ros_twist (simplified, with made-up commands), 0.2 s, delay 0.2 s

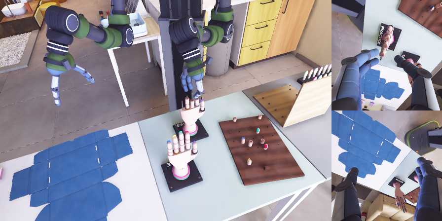R 565 -270 353, 0 0 -100, -94 35 0, 126, tips 0 -75 146, 12 74 147, -12 74 147. L 422 140 270, -8 -6 -100, 73 68 -10, 34, tips 0 26 145, 12 -25 147, -12 -25 147. Base. Camera 1031 237 792, -67 -24 -71, -24 97 -10

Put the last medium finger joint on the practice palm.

right_twist: {linear: {x: 0.000, y: 0.000, z: 0.000}, angular: {x: 0.00, y: 0.00, z: 0.00}}
right_gripper: {position: 0.126}
right_thumb: {thumb_x: 0.000, thumb_y: 0.000, thumb_z: 0.000}
right_index: {index_x: 0.000, index_y: 0.000, index_z: 0.000}
right_middle: {middle_x: 0.000, middle_y: 0.000, middle_z: 0.000}
left_twist: {linear: {x: 0.017, y: 0.154, z: -0.053}, angular: {x: -0.02, y: 0.00, z: 0.97}}
left_gripper: {position: 0.034}
left_thumb: {thumb_x: 0.000, thumb_y: 0.000, thumb_z: 0.000}
left_index: {index_x: 0.000, index_y: 0.000, index_z: 0.000}
left_middle: {middle_x: 0.000, middle_y: 0.000, middle_z: 0.000}
cmd_vel: {linear: {x: 0.000, y: 0.000}, angular: {z: 0.00}}
